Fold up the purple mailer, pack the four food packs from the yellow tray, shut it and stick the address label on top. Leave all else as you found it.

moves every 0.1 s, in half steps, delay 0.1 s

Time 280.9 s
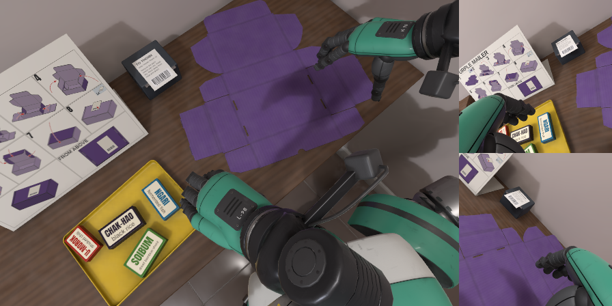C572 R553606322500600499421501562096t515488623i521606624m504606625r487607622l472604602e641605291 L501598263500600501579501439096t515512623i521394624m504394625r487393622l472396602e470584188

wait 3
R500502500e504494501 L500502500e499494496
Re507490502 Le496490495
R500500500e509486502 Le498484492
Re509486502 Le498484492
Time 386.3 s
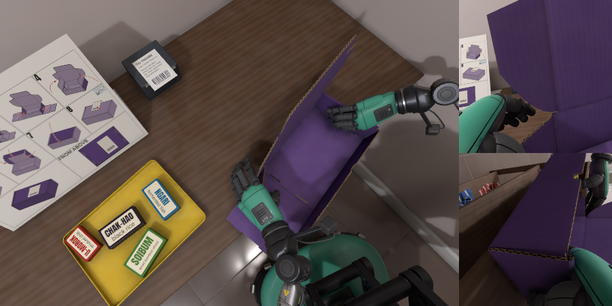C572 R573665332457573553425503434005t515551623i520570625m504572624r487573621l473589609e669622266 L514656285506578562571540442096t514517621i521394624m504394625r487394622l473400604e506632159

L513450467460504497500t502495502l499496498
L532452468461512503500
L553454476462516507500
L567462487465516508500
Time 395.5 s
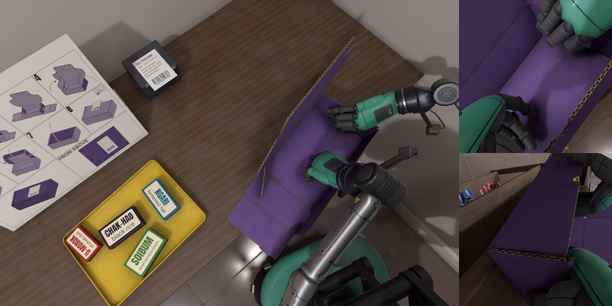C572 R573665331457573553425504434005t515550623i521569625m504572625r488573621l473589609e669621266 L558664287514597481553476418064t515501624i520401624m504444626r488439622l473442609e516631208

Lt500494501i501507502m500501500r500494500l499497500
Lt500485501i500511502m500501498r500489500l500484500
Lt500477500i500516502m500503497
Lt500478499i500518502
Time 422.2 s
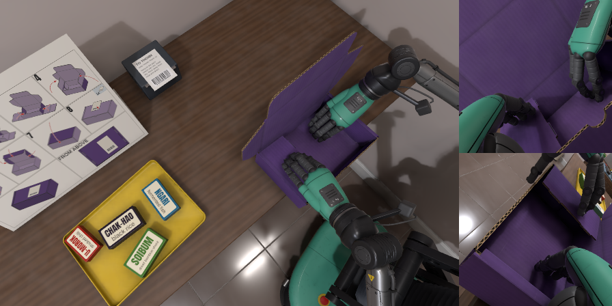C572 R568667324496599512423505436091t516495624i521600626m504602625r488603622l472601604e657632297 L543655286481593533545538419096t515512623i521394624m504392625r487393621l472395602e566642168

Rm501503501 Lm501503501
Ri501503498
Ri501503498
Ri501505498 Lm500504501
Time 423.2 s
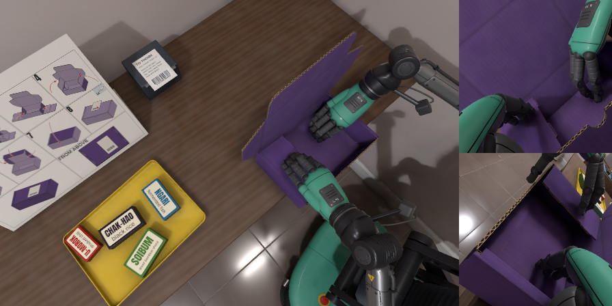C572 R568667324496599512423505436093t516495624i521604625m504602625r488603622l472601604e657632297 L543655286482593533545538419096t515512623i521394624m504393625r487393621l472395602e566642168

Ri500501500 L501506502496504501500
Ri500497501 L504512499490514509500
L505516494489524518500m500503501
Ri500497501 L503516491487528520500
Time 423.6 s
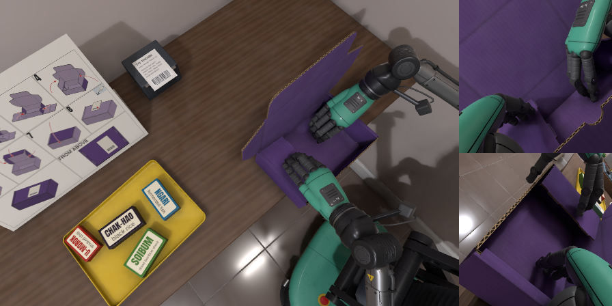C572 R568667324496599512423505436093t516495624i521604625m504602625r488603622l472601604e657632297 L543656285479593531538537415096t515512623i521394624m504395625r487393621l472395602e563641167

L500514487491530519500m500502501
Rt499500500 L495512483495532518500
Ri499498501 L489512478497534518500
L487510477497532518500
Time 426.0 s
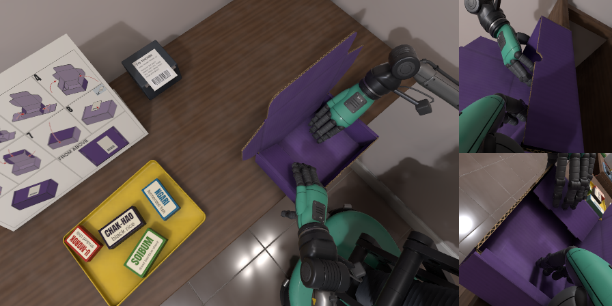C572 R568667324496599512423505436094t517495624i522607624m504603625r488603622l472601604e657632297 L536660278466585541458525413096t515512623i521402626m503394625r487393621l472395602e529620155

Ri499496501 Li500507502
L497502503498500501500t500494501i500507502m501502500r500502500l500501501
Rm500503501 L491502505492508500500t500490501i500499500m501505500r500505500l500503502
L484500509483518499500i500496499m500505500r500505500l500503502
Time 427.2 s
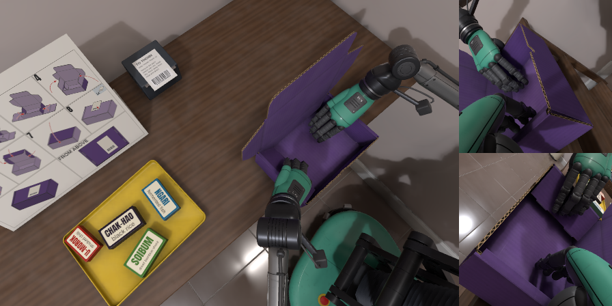C572 R568667324496599512423505436092t517495624i521602625m504602625r488603622l472601604e657632297 L529661282483596521429502430074t515488624i521399626m504401625r487408621l472404607e517606175

L483524526492514500500t500495500l500502501
Ri500503498 L484524523499510502500i500497499l500504502
Ri500504498 L489518518l500510502
Ri500505497m501503500 L494510508501500502500t500498500l500504501
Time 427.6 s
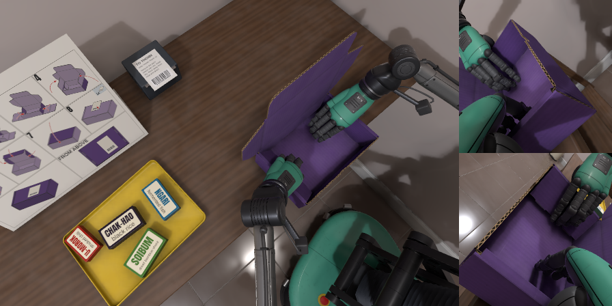C572 R568667324496599512423505436092t517495624i521601626m504602625r488603622l472601604e657632297 L526665286484597519424500435069t515484624i521399626m504401625r487407621l472411609e518607182

Ri501506497 Ll500504500
Ri501506497 L496502501l500505500
Ri501507496
Ri500507497 L496502501l500505500
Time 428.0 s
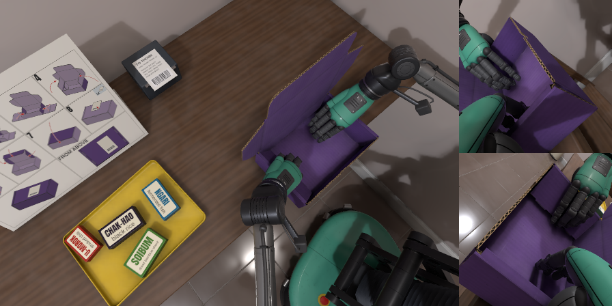C572 R568667324496599512423505436093t517495624i521604625m504603624r488603622l472601604e657632297 L526665287483597519424500435068t515482624i521398626m504401625r488407621l472418609e518607182

Ri500507496m501502502 Lt500502500i500498499m500501500r500497500l500499500
Ri500507496 Lt500496500i500502501m500503501l500485497
Ri501507496 L496502499
Ri501503499m501502502 Lt500495499
Ri500497501 Lt500495499i500503501m500504500r500502500l500499500
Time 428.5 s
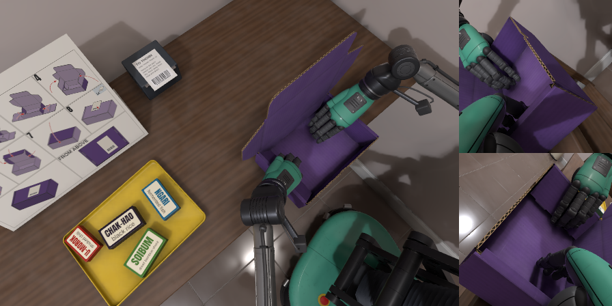C572 R568667324496599512423505436095t517495624i521607623m504603625r488603622l472601604e657632297 L526665286483597519424500435064t516479624i521399626m504401626r487404621l472404607e518607182

Ri500495502 Lt500495499i500504501m500505500l500498499
L496502501t500495499i500504501m500505500r500503501l500499500
Lt500495499i500505501m500506500l500501500
Ri500498501 Lt500494499i500506501m500506500r500502500
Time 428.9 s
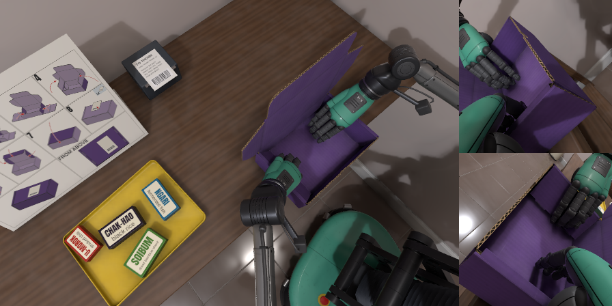C572 R568667324496599512423505436093t517495624i521604625m504603625r488603622l472601604e657632297 L526665286483597519424500435056t516473623i521402627m504403625r488407622l473403606e518607182

L496500501t500494499i500506501m500506500l500498499
Ri499498501 Lt500494499i500506500m500506500r500501500l500503501
L496500499t500494499i500507500m500506500r500502500l500504502
Lt501494499i500507500m500506500l500505502
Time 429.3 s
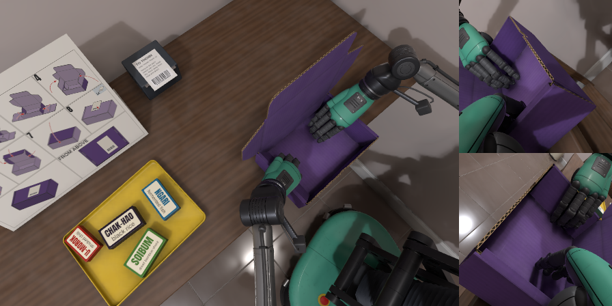C572 R568667324496599512423505436092t517495624i521603625m504602625r488603622l472601604e657632297 L526665286483597519424500435044t516466622i521407627m504408626r488409622l473405607e518607182

Ri500499500 Lt501494498i500508500m500506499r500502500l500504502
Lt501493498i500508500m500506499r500503500l500504501
Lt500494498i500508499m500506499l500503501
Lt500493498i500508500m500505500r500503500
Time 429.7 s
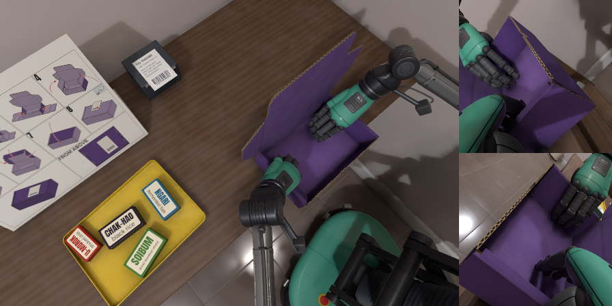C572 R568667324496599512423505436091t517495624i521600626m504602625r488603622l472601604e657632297 L525665286483597519424500435033t517460620i521412627m505414625r488411622l473410609e518607182

Ri501502499 Lt501491497i500508499m500505500r500503500l500502500
Ri501503499 Lt501490497i500508500m500505500r500503500l500501500
Ri501503498 L499500502t501488496i499508499m500506499r500503500l500501500
Ri500504498 Lt501486495i499510499m500507499r500504500l500501500
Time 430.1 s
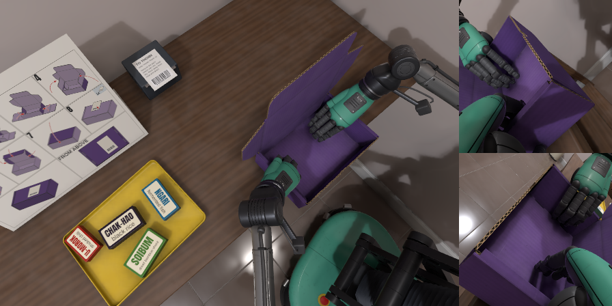C572 R568667324496599512423505436091t517495624i521600626m504602625r488603622l472601604e657632297 L525665286483597519424500435026t517458620i521417626m505418625r488415622l473413609e518607181

Rt499500500i500504498 Lt501485494r500504500
Ri501505497m500503501 Lt502484493i500511499m500507499r500504500
Ri501506497 Lt502482492i500512499m500508499r500504500l500501500
Ri501507497 Lt502482491i500513498r500504499
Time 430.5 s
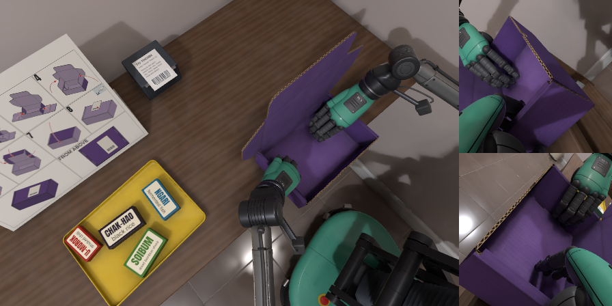C572 R568667324496599512423505436091t516495624i521601626m504602625r488603622l472601604e657632297 L525665286483597519424500435024t517457621i521417626m505419625r488420622l473414609e518607181

Ri501508496 Lt502480490m500509498r500504499
Ri501508496 Lt502479489i500514498m500509498l499501500
Ri501508496 Lt502478489m500509498r500503500
Ri501507496 Lr500503500l500501500
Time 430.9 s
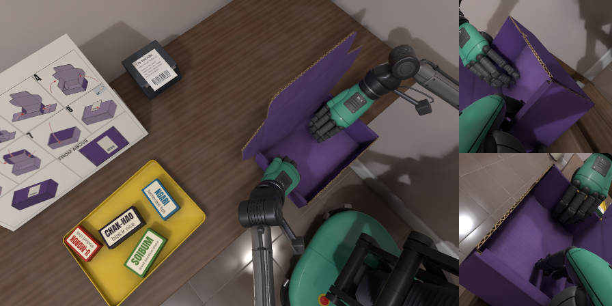C572 R568667324496599512423505436093t516495624i521605624m504602625r488603622l472601604e657632297 L525665286483597519424500435021t517456620i521420625m505421625r488422621l473416609e518607181

Ri499500500 Li499512498r500503500l500501500
Ri499497501 Lt502479489i499512498m500508498r500504500
Rt501500500i500496501 L501500504t502478489l500501500
Lm500507499l500501500
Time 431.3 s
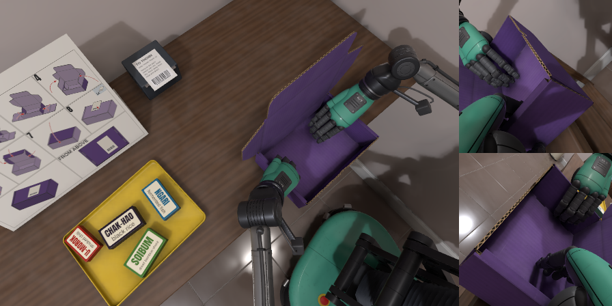C572 R568667324496599512423505436092t516495624i521603625m504602625r488603622l472601604e657632297 L525665285483597519424499435016t517454620i521423625m505424624r488425621l473417609e518607181

Rm501504502 L501500504501500498500m500507499r500504500
L501500504t502479489i500510499m500507499l500501500
L501500502501500498500m500508499
Ri500503499 L499500502t503479489i500510498r500504499l500501500
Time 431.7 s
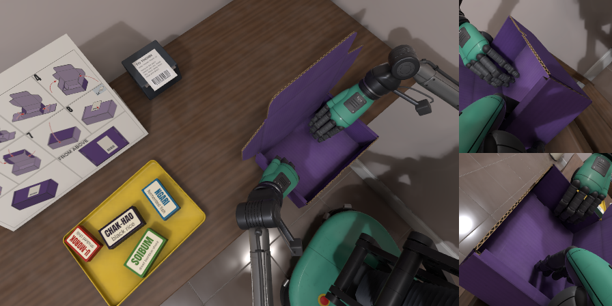C572 R568667324496599512423505436090t517495624i521600626m504602626r488603622l472601604e657632297 L524665285484597520424500435012t517452620i521425625m505425625r488426622l473418609e518607181

Rm500504501 L499500502501502498500t503479489i500510498m500508498r500505499
Ri500504498 Li500510498l500501500
Ri500504498m500504500 L501498502501500498500t502480489m500507498
Ri500504498m500505500 L501498502t502480489i499508498m500507498r500504499l500501500
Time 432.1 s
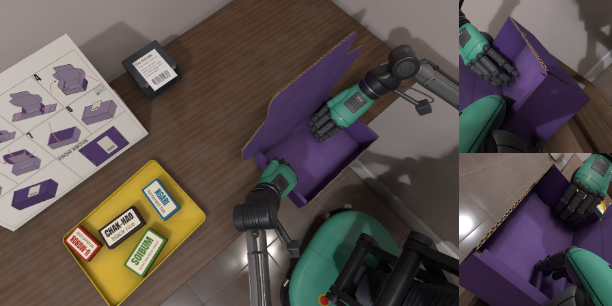C572 R568667324496599512423505436091t517495624i521600626m504602626r488603622l472601604e657632297 L523665285485597521423501436004t517448619i521429625m505429624r487429621l473419609e518607180

Ri500505498 L501498502501500498500l500501500
Ri500505498 L501498502
Ri500506497 L499498502m500508498l500501500
Ri501506497 Li500509498
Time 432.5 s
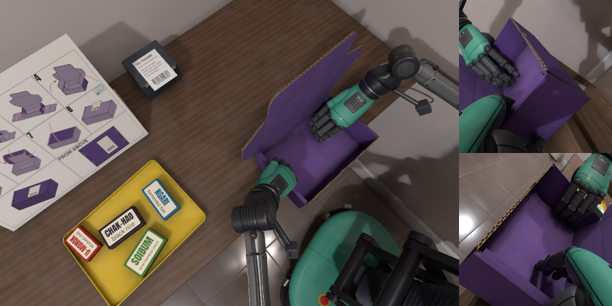C572 R568667324496599512423505436092t517495624i521601626m504603625r488603622l472601604e657632297 L523665284486597521423503436004t517448619i520429625m504429625r487429621l473420609e518607180

Ri501507497 Ll500501500
Ri501508496 Ll500501500
Ri501508496
Ri501507496 Ll500501500
Ri500506496 Ll500501500
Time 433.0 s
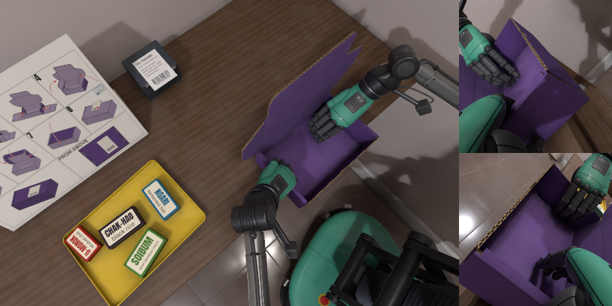C572 R568667324496599512423505436094t517495624i521606624m504603625r488603622l472601604e657632297 L523665284486597521423503436004t517448619i521429625m504429625r487429621l473421609e518607180

Ri499500500m501503501 Ll500501500
Ri499495502 Ll500501500
Ri500494503 L500500500509496508500l500501500
Rt499500500m501503502 L502500499518494520500l500501500
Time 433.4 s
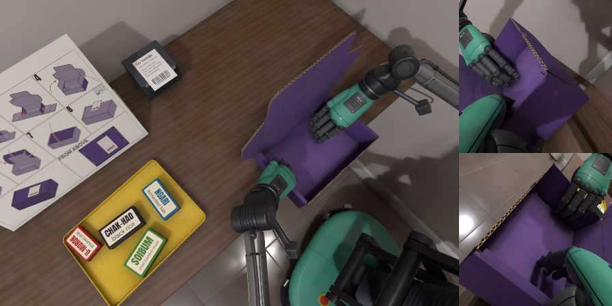C572 R568667324496599512423505436093t517495624i521605625m504603625r488603622l472601604e657632297 L523665285484596523424502436004t517448619i521429625m504429625r487428621l473422609e518608179

Ri500497501 L503498497527492528500l500501500
L505498496530492531500m500509497l500501500
L505498496530492531500l500501500
Ri500498501 L505498496529492529500i500508499l500501500
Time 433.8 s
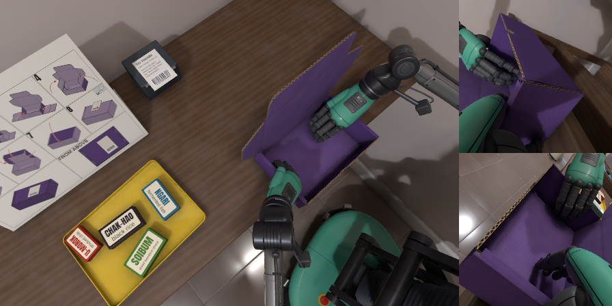C572 R568667324496599512423505436093t516495624i521603625m504603625r488603622l472601604e657632297 L523665284464585538427500432005t518448620i521429625m505428625r487428621l473424609e519609170

L503504497527492528500t500480489l500501500
Rm500503501 L503510497522494525500t499479488l500501500
L501520498514496519500t497478487l500501500
Rm500503501 L498526499510498512500t497474485i499507498m500509497l500501500
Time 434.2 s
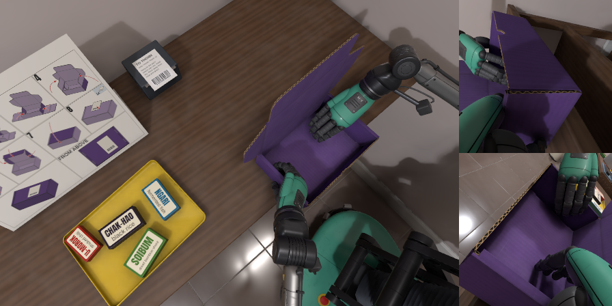C572 R568667324496599512423505436092t516495624i521601626m504603625r488603622l472601604e657632297 L524663284453575545430499429005t520450621i522431625m504430625r487429621l473424609e521612165

L498526499l500501500
Ri501501499m500503501 L498526499t500476486i499512496m500509497l500501500
Ll500501500
Rm500503501 Li499511497l500501500
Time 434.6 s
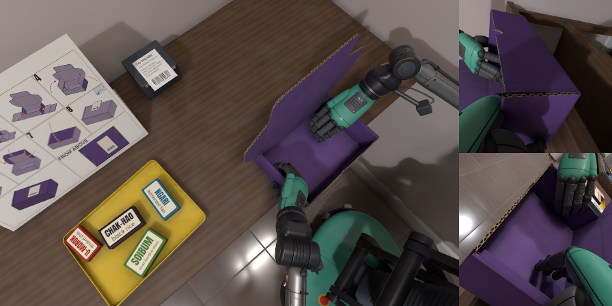C572 R568667324496599512423505436091t516495624i521600626m504603625r488603622l472601604e657632296 L524664284452575545431499428005t519450622i521432624m504430625r487429621l473426609e522613165

Ri501502499 Ll500501500
Ri501503499 Ll500501500
Rt501500500i501503498 Ll500501500
Ri501504498m500502502
Ri501505498
Ri501506497
Ri501507497m499502501
R503504503t500498499i501509496m499504501r500502500l500502499 L498520499503502510500
R506462505t500496499i501511495m499507501r500504500l500503498 L498510501495502512500e501500502
R506418507t499495500i500507497 L488504503493502512500
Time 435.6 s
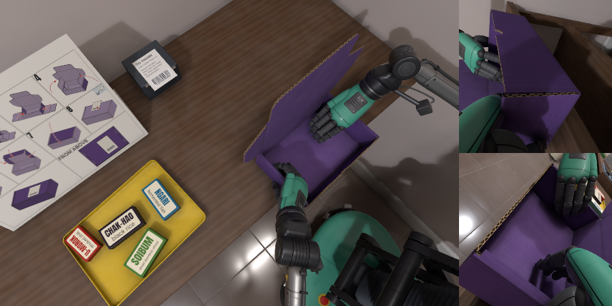C572 R569666324497599512423506436096t517494623i522605624m503605626r488605622l472602603e657632297 L524664284452575544430497428005t519450622i521431625m504430625r487429621l473427609e521613165

R506388507t499495500i500501499m501501499 L468502505
R510394505500506500500i499499501m501498499e486482525 L450504506502502506500
R512412507495516506500t499498500e495494510 L443506504
R514436506492528509500m500499500 L441506505
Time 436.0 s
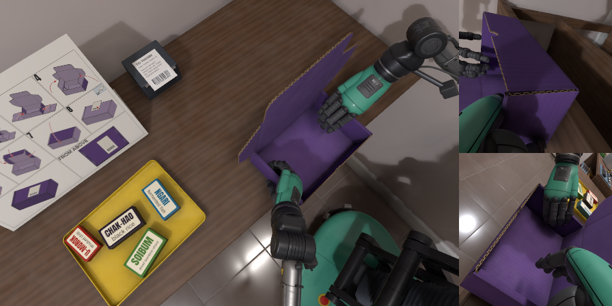C572 R570646325499599513421507438096t516488623i521605624m504607626r488607622l472602604e656628302 L518663286449575543429493429004t519449621i521430625m504430625r487430621l473427609e519609168

R514460506493534510500 L442508507501502502500
R514476506493536512500 L440508507t500477487i500513496l500501500
R512486507491536513500 L440508507
R514488506491536513500 L442508507501502504500
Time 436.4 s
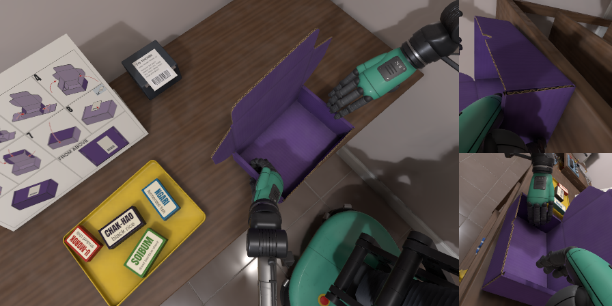C572 R573638326493599509409497458096t515487623i521606624m504607626r488607622l472602604e660631298 L507663287450575543429493430004t521449621i521429625m504431625r487432620l473428609e517606170

R512486505491536513500 L442508507t498479487i500515496r500502500l500502500
R514486504491536513500 L441508505
R514488504491534513500 L441508505501502502500
R514488504493534512500 L452506506t496479488r500502500l500501500
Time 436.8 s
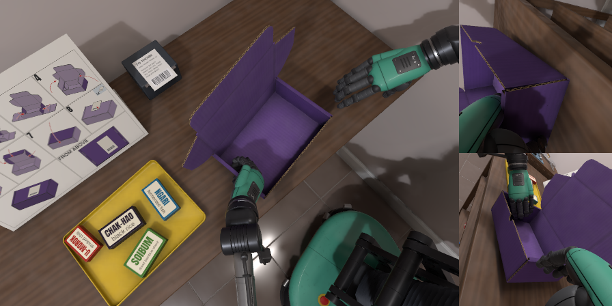C572 R576635327485599505402486483096t515487623i521606624m504607626r488607622l472602604e663634290 L496663288450575544428492431003t522448621i521429625m504432624r487434620l473429609e516604174

R511488503493536512500e505518453 L470506503
R511488503493536512500e500518452
R514486504491536513500e500516452 Lr500501500l500502500
R511490503493530510500
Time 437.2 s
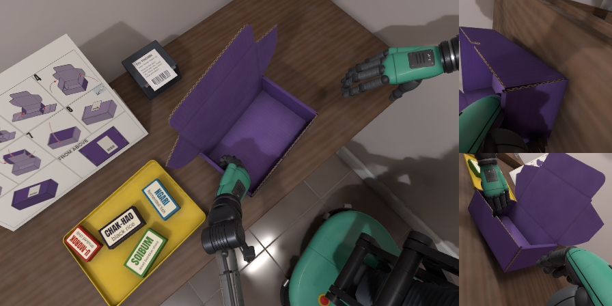C572 R578632328478597505403477509096t515487623i521606624m504607626r488607622l472602604e664638280 L491663289450575544428492431003t522448621i521429625m504432624r487435620l473430609e516604175

R507494502
hold
R498500501
Lt495479488r500499501
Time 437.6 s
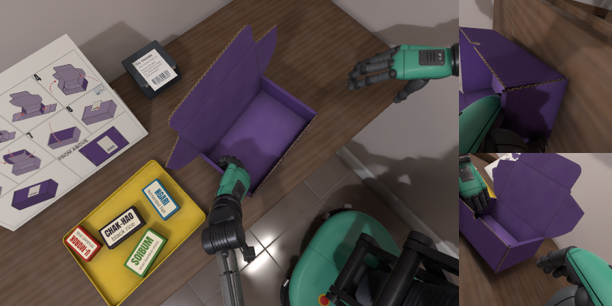C572 R579631329475597505405474519096t515487623i521606624m504607626r488607622l472602604e664639278 L491663289450575544428492431003t522448621i521429625m504432624r487436620l473432609e516604175

hold
hold
Lt494479488i500516496r500499500
R498500501
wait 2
Lr500501500
hold
Lt496483491i500513497m501505499
L499504498t498493497i500505499m500502499
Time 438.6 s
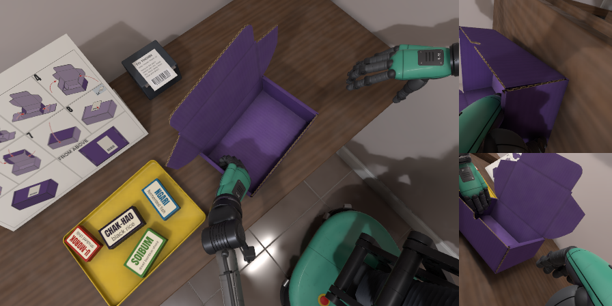C572 R579631329475597505405474519096t515487623i521606624m504607626r488607622l472602604e664638278 L491663289450575544428492431003t521448621i521429625m504432625r487435621l473432609e516604175

L499502498t500501500i500499500m500499500r500499500
L499500498i500499500r500498500l500498500
L499498498t499502500i500498500m500498500r500497500l500497500
R499500498 L500496500t499502500i500498500m500498500r500496500l500497500
L501490498t498507500i500495500m500495500r500494500l500495500
